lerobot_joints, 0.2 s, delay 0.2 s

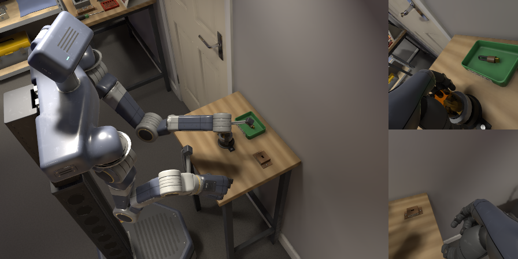R joints 46 -3 -10 139 28 -94 23, 379 -263 171, 33 47 -82, 82 -57 0, 20, tips 15 23 124, 15 72 125, 7 43 74, -10 40 66, -22 39 59. L joints -45 46 11 57 -45 -109 96, 511 1 50, 0 0 -100, -33 -94 0, 66, tips 15 -6 125, 21 -88 125, 4 -88 126, -13 -88 122, -28 -89 109. Torso joints 630. Base. Camera 171 -856 1197, 15 63 -76, 93 -35 -10
{"right_j1.pos": 46.1, "right_j2.pos": -2.7, "right_j3.pos": -9.7, "right_j4.pos": 138.8, "right_j5.pos": 28.2, "right_j6.pos": -93.6, "right_j7.pos": 23.1, "right_grip.pos": 21, "right_thumb_x.pos": 15.3, "right_thumb_y.pos": 22.5, "right_thumb_z.pos": 124.1, "right_index_x.pos": 14.8, "right_index_y.pos": 72.0, "right_index_z.pos": 125.3, "right_middle_x.pos": 6.7, "right_middle_y.pos": 43.0, "right_middle_z.pos": 74.1, "right_ring_x.pos": -9.9, "right_ring_y.pos": 39.9, "right_ring_z.pos": 65.8, "right_little_x.pos": -21.7, "right_little_y.pos": 39.0, "right_little_z.pos": 59.0, "left_j1.pos": -44.7, "left_j2.pos": 45.7, "left_j3.pos": 10.7, "left_j4.pos": 56.7, "left_j5.pos": -45.5, "left_j6.pos": -109.1, "left_j7.pos": 96.0, "left_grip.pos": 69, "left_thumb_x.pos": 14.9, "left_thumb_y.pos": -6.3, "left_thumb_z.pos": 124.6, "left_index_x.pos": 20.9, "left_index_y.pos": -87.7, "left_index_z.pos": 125.5, "left_middle_x.pos": 3.5, "left_middle_y.pos": -87.9, "left_middle_z.pos": 125.8, "left_ring_x.pos": -12.7, "left_ring_y.pos": -87.9, "left_ring_z.pos": 122.0, "left_little_x.pos": -27.6, "left_little_y.pos": -88.7, "left_little_z.pos": 109.4, "t1.pos": 630.4, "forward.pos": 0.0, "left.pos": 0.0, "turn_left.pos": 0.0}

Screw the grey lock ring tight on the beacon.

{"right_j1.pos": 46.1, "right_j2.pos": -2.7, "right_j3.pos": -9.6, "right_j4.pos": 138.9, "right_j5.pos": 28.3, "right_j6.pos": -93.7, "right_j7.pos": 23.0, "right_grip.pos": 21, "right_thumb_x.pos": 15.2, "right_thumb_y.pos": 22.9, "right_thumb_z.pos": 124.1, "right_index_x.pos": 14.7, "right_index_y.pos": 71.8, "right_index_z.pos": 125.4, "right_middle_x.pos": 6.6, "right_middle_y.pos": 43.5, "right_middle_z.pos": 73.5, "right_ring_x.pos": -9.9, "right_ring_y.pos": 39.9, "right_ring_z.pos": 65.9, "right_little_x.pos": -21.2, "right_little_y.pos": 39.2, "right_little_z.pos": 58.9, "left_j1.pos": -43.5, "left_j2.pos": 55.2, "left_j3.pos": 16.3, "left_j4.pos": 41.0, "left_j5.pos": -46.1, "left_j6.pos": -114.7, "left_j7.pos": 117.1, "left_grip.pos": 69, "left_thumb_x.pos": 14.8, "left_thumb_y.pos": -6.4, "left_thumb_z.pos": 124.6, "left_index_x.pos": 21.0, "left_index_y.pos": -88.2, "left_index_z.pos": 125.5, "left_middle_x.pos": 3.5, "left_middle_y.pos": -87.9, "left_middle_z.pos": 125.8, "left_ring_x.pos": -12.6, "left_ring_y.pos": -88.1, "left_ring_z.pos": 122.0, "left_little_x.pos": -27.7, "left_little_y.pos": -89.9, "left_little_z.pos": 109.3, "t1.pos": 630.4, "forward.pos": -0.1, "left.pos": 0.1, "turn_left.pos": 0.0}
